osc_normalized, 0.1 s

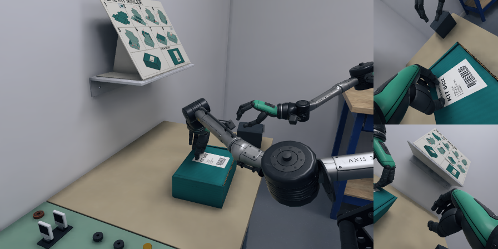R 511 -238 154, 71 6 -70, 70 6 71, 24, tips 15 27 124, 21 66 125, 4 66 125, -13 67 122, -27 69 109. L 605 -12 96, 17 0 -99, -12 99 -2, 34, tips 17 -23 124, 21 -71 126, 4 -72 125, -13 -72 122, -27 -74 109. Base. Camera 301 741 521, 39 -84 -37, -90 -43 1

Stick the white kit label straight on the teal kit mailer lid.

[0.000, 0.000, 0.000, 0.000, 0.000, 0.000, 0.49, 0.000, 0.000, 0.000, 0.000, 0.000, 0.000, 0.000, 0.000, 0.000, 0.000, 0.000, 0.000, 0.000, 0.000, 0.000, 0.000, 0.000, 0.000, 0.000, 0.000, 0.000, 0.28, 0.000, 0.000, 0.000, 0.000, 0.000, 0.000, 0.000, 0.000, 0.000, 0.000, 0.000, 0.000, 0.000, 0.000, 0.000, 0.000, 0.000, 0.000]
